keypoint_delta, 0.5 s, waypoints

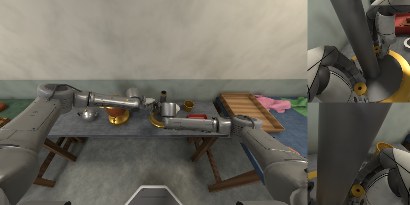R 113 630 498, -18 96 20, 74 0 67, 20, tips 16 34 134, 26 69 136, 7 71 137, -11 62 131. L 4 630 500, 18 96 -20, -74 0 -68, 21, tips 16 -34 134, 25 -70 136, 7 -71 136, -11 -63 131. Base. Head 0 46. Camera 685, 0 72 69, 100 0 0

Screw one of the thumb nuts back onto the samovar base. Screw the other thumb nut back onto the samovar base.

R511500521508501431456502479t499494500i499506499m500503499r500513500 L492501475547501521494501566t499505500i499496499m500496499r500488500 B500500500
